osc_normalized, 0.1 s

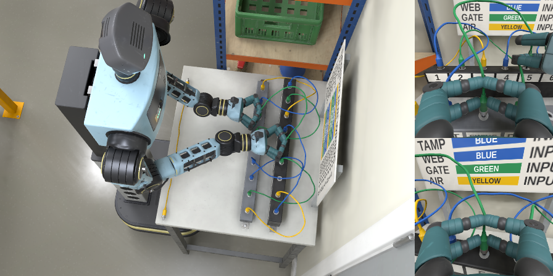R 523 24 137, 98 17 -5, 17 -99 0, 0, tips 19 -4 106, 19 6 106, -19 11 107, -19 -11 107. L 429 136 86, 100 -1 -5, -1 -100 -1, 0, tips 19 3 106, 19 -6 106, -19 -11 107, -19 11 107. Base. Camera 406 -585 1849, -9 32 -94, 99 14 -4

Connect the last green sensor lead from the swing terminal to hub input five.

[0.004, -0.003, -0.009, 0.000, 0.000, 0.000, 1.00, 0.000, 0.000, 0.000, 0.000, 0.000, 0.000, 0.000, 0.000, 0.000, 0.000, 0.000, 0.000, 0.000, -0.001, -0.008, 0.000, 0.000, 0.000, 1.00, 0.000, 0.000, 0.000, 0.000, 0.000, 0.000, 0.000, 0.000, 0.000, 0.000, 0.000, 0.000, 0.000, 0.000, 0.000]
